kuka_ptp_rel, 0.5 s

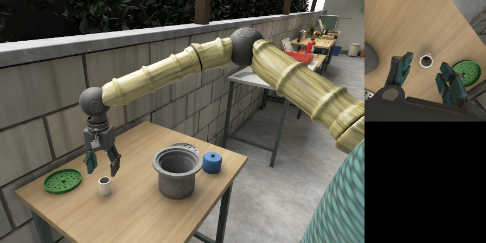R joints 111 15 62 87 -67 -70 -64, 792 60 114, -1 0 -100, 81 59 0, 66. Torso joints 560. Camera 162 380 622, 60 -67 -44, -73 -68 4

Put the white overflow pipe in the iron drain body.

PTP_REL {A1 -0.97, A2 -0.37, A3 -0.88, A4 -0.21, A5 -0.43, A6 1.21, A7 -0.91}
